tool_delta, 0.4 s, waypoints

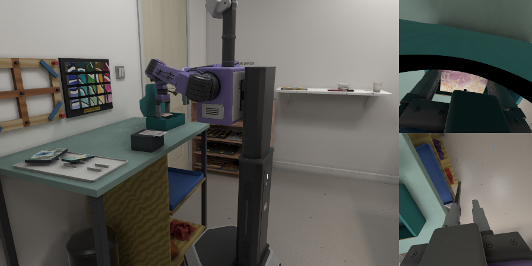R -98 270 1877, 0 100 1, 49 -1 87, 27. L -227 296 1590, 0 100 0, 45 0 89, 89. Base. Camera 383, 0 26 97, 100 0 0

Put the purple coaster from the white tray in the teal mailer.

R500500500 L503500557499501501490
